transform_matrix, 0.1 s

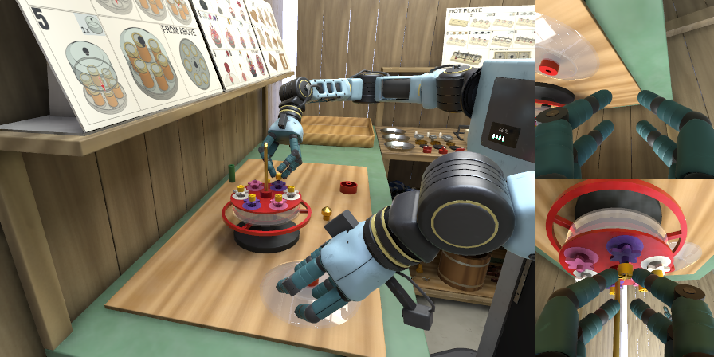R 537 -244 164, 38 56 -74, -83 56 0, 12, tips 18 -14 131, 19 15 131, -19 14 130, -19 -13 130. L 609 151 146, 43 -52 -74, 77 64 0, 24, tips 18 20 131, 19 -20 131, -19 -20 131, -19 21 131. Base. Camera 731 470 427, -22 -91 -36, -97 23 -1
right matrix: -0.416 -0.827 0.377 0.537 -0.614 0.562 0.555 -0.244 -0.671 -0.001 -0.741 0.164; gripper: 0.012; thumb: 0.018 -0.014 0.131; index: 0.019 0.015 0.131; middle: -0.019 0.014 0.130; ring: -0.019 -0.013 0.130
left matrix: -0.472 0.769 0.430 0.609 0.567 0.639 -0.520 0.151 -0.675 -0.001 -0.738 0.146; gripper: 0.024; thumb: 0.018 0.020 0.131; index: 0.019 -0.020 0.131; middle: -0.019 -0.020 0.131; ring: -0.019 0.021 0.131
base: 0.000 0.000 0.000

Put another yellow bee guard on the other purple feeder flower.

right matrix: -0.418 -0.825 0.379 0.537 -0.612 0.565 0.554 -0.243 -0.671 0.000 -0.741 0.155; gripper: 0.008; thumb: 0.018 -0.012 0.131; index: 0.019 0.013 0.131
left matrix: -0.472 0.769 0.431 0.609 0.567 0.639 -0.520 0.151 -0.675 -0.001 -0.738 0.146
